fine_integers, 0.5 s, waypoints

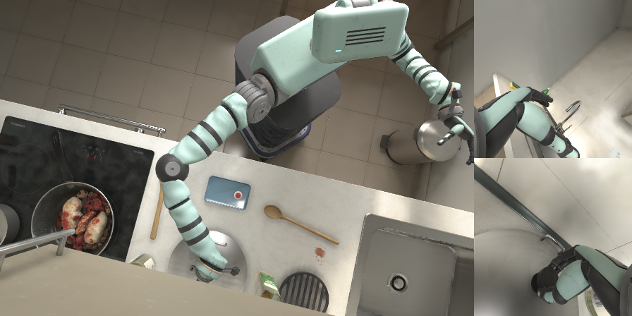R 474 -651 56, 0 1 -100, 51 -86 -1, 32, tips 12 15 104, 18 60 105, 3 60 105. L 510 210 216, 43 -89 17, -89 -44 -7, 81, tips 13 10 103, 18 -89 104, 3 -89 105. Base. Camera 263 -399 1046, -8 5 -100, 51 86 0
47382,-65128,5564,-30240,-8257,4,3222,1186,1526,10435,1795,6014,10507,305,6002,10491,51018,20995,21575,13635,-9255,16858,8060,1270,1026,10334,1783,-8897,10429,340,-8945,10526,0,0,0

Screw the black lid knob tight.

47364,-65265,5390,-30345,8169,67,1750,1385,3383,10043,1716,4680,10191,345,5178,10267,51077,20967,21567,13626,-9262,16860,8060,1269,1025,10334,1784,-8896,10429,340,-8945,10527,-3,4,-1
